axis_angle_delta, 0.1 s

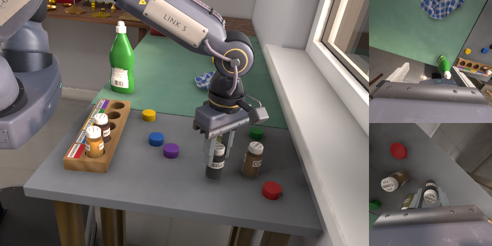R 584 -370 865, 0 0 -100, -86 -50 0, 36. L 451 157 1111, 0 0 -100, 0 -100 0, 110. Base. Camera 415 -882 1259, 15 84 -52, 99 -13 8

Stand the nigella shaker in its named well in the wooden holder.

right position: -3.2 2.3 1.8; gripper: 3.4
left position: 0.0 0.0 0.0; rotation: -0.43 -0.90 0.03 0.1
base: 0.0 0.0 0.0
